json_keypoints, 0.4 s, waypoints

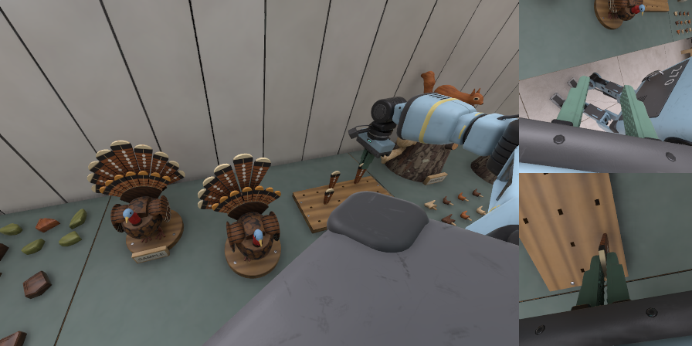R 333 -709 122, 0 0 -100, 91 -42 0, 6. L 329 257 410, 0 -70 -71, -72 -49 48, 37. Base. Head -40 42. Camera 147 -54 580, 57 -48 -66, -64 -77 0
{"right": {"points": [333.0, -709.3, 241.9, 321.4, -703.6, 121.9, 344.7, -714.2, 121.9]}, "left": {"points": [328.2, 341.4, 495.4, 307.8, 242.8, 424.1, 349.4, 271.0, 396.2]}, "base": [0.0, 0.0, 0.000], "head": [-0.697, 0.725]}

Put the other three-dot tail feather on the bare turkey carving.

{"right": {"points": [332.7, -709.7, 247.9, 323.6, -705.1, 127.9, 341.8, -713.5, 127.9]}, "left": {"points": [328.2, 340.8, 495.3, 307.5, 242.3, 423.9, 349.0, 270.6, 396.0]}, "base": [0.0, 0.3, 0.001]}
